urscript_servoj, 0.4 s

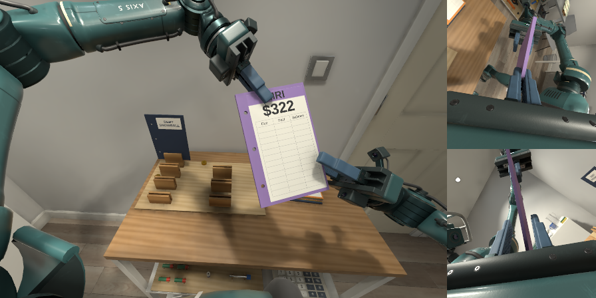R joints 48 56 -62 109 9 49 -66, 403 -74 1124, -4 92 40, 68 32 -66, 32. L joints 123 37 -106 85 -19 74 -9, 440 46 1221, -24 -74 -63, -68 -33 65, 4. Torso joints 395. Base. Head 17 37. Camera 112 26 1337, 76 24 -60, 30 -96 0
servoj([0.8410, 0.9744, -1.0854, 1.9094, 0.1507, 0.8617, -1.1598]) # right
rq_move(180) # right
servoj([2.1452, 0.6424, -1.8472, 1.4787, -0.3303, 1.2870, -0.1628]) # left
rq_move(245) # left
set_torso([0.395])
set_base([0.000, 0.000, 0.0000])
set_head([0.3005, 0.6476])

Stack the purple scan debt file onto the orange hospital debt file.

servoj([0.8419, 0.9706, -1.0854, 1.9127, 0.1497, 0.8533, -1.1600]) # right
rq_move(254) # right
servoj([2.1416, 0.6420, -1.8464, 1.4750, -0.3253, 1.2908, -0.1617]) # left
rq_move(254) # left
set_base([0.000, 0.000, -0.0001])
set_head([0.2984, 0.6455])
